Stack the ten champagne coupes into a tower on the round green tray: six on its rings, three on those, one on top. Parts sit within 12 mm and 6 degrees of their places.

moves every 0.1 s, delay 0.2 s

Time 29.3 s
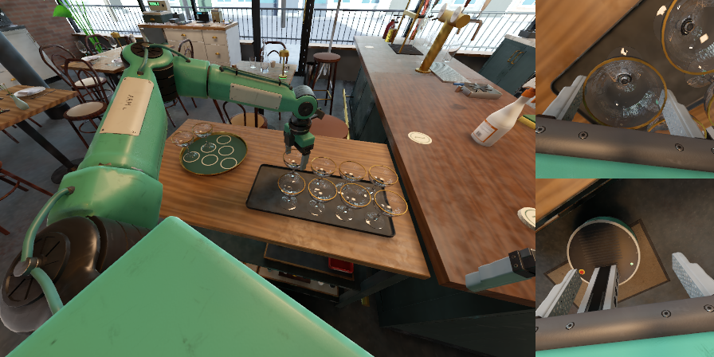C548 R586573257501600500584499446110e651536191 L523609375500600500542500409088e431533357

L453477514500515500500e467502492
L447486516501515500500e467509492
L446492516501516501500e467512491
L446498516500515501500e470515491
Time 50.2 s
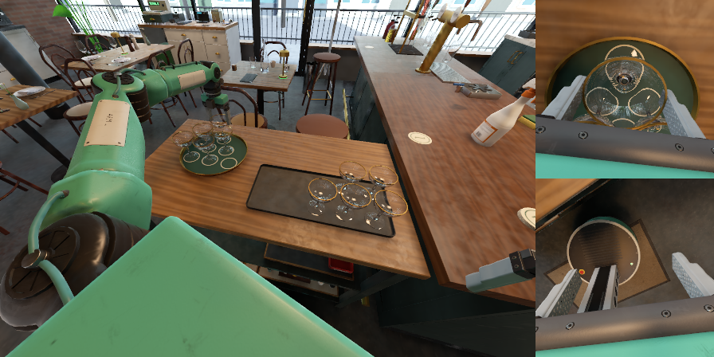C548 R586573257501600500584499446110e652536191 L442616446500600499593500462089e411547354

L499501496
hold
hold
hold
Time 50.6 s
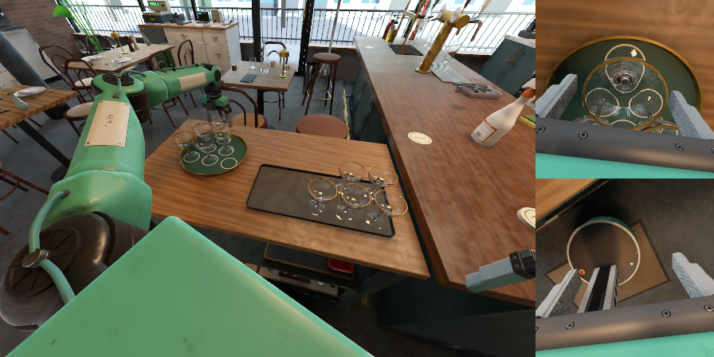C548 R586573257501600500584499446110e652536191 L441617446499600499593500462110e411547354

hold
L499487496501501500500
L500474495501503500500
L504462491500507500500e524491508
L511458485500511500500e521487507
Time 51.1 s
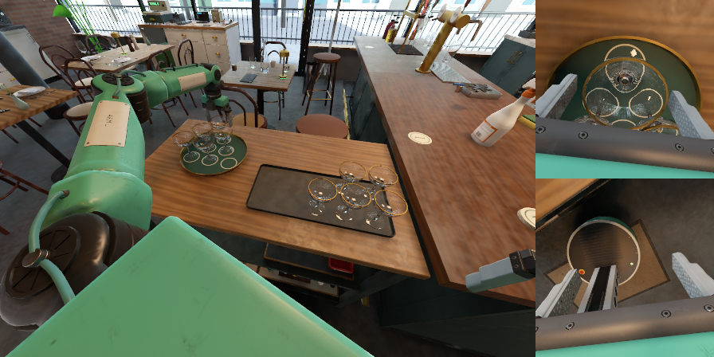C548 R586573257501600500584499446110e652536191 L442614446500600500592500461110e409545353

L522463475500514500500e513489503
L531474464500515500500e508493503
L537485458500514500500e507493502
L540491457500514500500
